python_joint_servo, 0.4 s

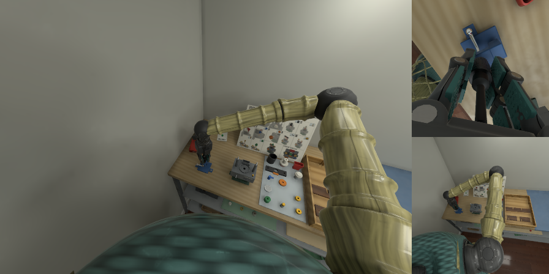R joints 97 25 67 114 -93 -69 61, 600 39 991, 0 0 -100, 47 -88 0, 25. Torso joints 806. Base. Head 3 46. Camera 131 4 1656, 69 3 -72, 5 -100 0
arm.servo_j([1.686, 0.430, 1.168, 1.997, -1.625, -1.208, 1.064])
arm.gripper.move(0.025)
torso.move(0.806)
base.move(0.000, 0.000, 0.000)
head.move(0.049, 0.802)

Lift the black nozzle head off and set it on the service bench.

arm.servo_j([1.709, 0.429, 1.158, 2.002, -1.608, -1.195, 0.253])
arm.gripper.move(0.000)
torso.move(0.802)
